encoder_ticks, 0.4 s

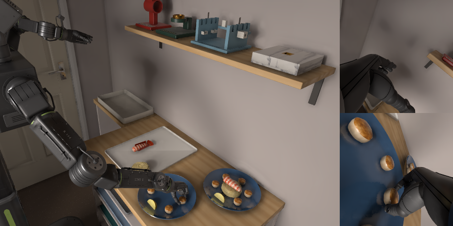R joints 16 51 -37 59 28 -14 7, 508 -530 24, 15 -40 -91, 98 18 8, 20, tips 13 16 105, 13 60 105, 6 37 56, -9 35 50, -18 34 45. L joints 141 63 -109 143 -124 81 -11, 468 180 605, 76 -54 -36, -54 -84 11, 81, tips 13 10 103, 18 -89 104, 3 -89 105, -11 -90 102, -24 -88 86. Torso joints 875. Base. Camera -47 -1069 903, 57 66 -49, 76 -64 3
2225,2633,1627,2717,2371,1889,2124,20,13,16,105,13,60,105,6,37,56,-9,35,50,-18,34,45,3649,2768,810,3677,632,2969,1925,81,13,10,103,18,-89,104,3,-89,105,-11,-90,102,-24,-88,86,875,0,0,2048

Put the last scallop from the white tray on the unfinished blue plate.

2229,2630,1624,2711,2372,1892,2122,26,13,11,105,13,66,105,6,37,57,-9,35,51,-18,34,46,3648,2768,810,3677,632,2969,1925,81,13,10,103,18,-89,104,3,-89,105,-11,-90,102,-24,-88,86,875,0,0,2048
